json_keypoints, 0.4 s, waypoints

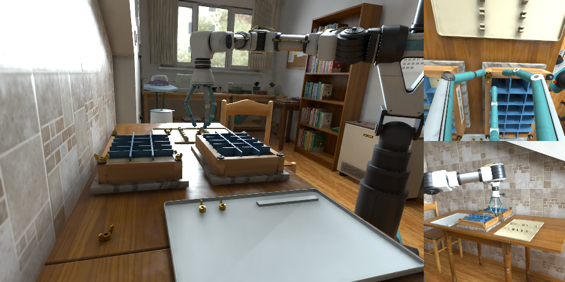R 362 -652 108, -1 4 -100, -30 95 4, 45, tips 0 -30 200, 24 14 199, -24 14 200. Base. Camera 1143 -177 288, -85 -47 -26, -49 87 5
{"arm": {"points": [363.4, -656.4, 227.6, 371.8, -682.6, 106.4, 352.6, -620.7, 109.0], "thumb": [0.0, -30.3, 200.0], "index": [24.3, 14.1, 199.3], "middle": [-24.3, 14.0, 199.7]}, "base": [0.0, 0.0, 0.000]}

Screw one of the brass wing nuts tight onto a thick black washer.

{"arm": {"points": [369.0, -657.8, 233.8, 378.7, -688.8, 113.9, 359.7, -627.9, 113.6], "thumb": [0.0, -28.7, 200.1], "index": [24.3, 14.2, 199.3], "middle": [-23.9, 13.6, 199.7]}, "base": [-0.1, 0.2, 0.000]}
